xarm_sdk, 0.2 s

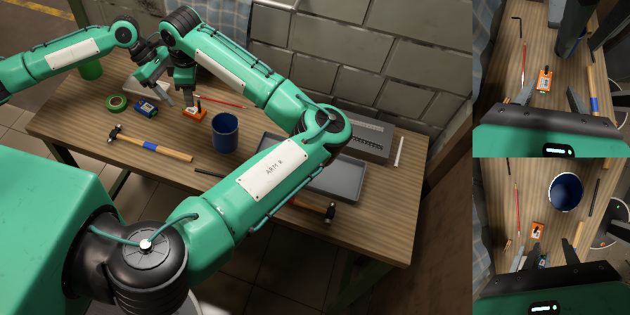R 565 -94 148, -1 -1 -100, -96 -28 1, 43. L 605 -35 91, -11 -64 -76, -99 16 0, 66. Base. Camera -38 -409 911, 51 16 -85, 31 -95 1
right.set_servo_cartesian([565.5, -93.7, 148.0, 179.2, -0.4, -73.5])
right.set_gripper_position(336)
left.set_servo_cartesian([604.8, -34.6, 90.7, 179.8, -40.1, -99.1])
left.set_gripper_position(509)
base.move(0.0, 0.0, 0.0)

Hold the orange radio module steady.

right.set_servo_cartesian([569.9, -86.4, 131.2, 179.7, -0.4, -73.5])
right.set_gripper_position(320)
left.set_servo_cartesian([610.2, -40.9, 65.8, 180.1, -42.2, -99.3])
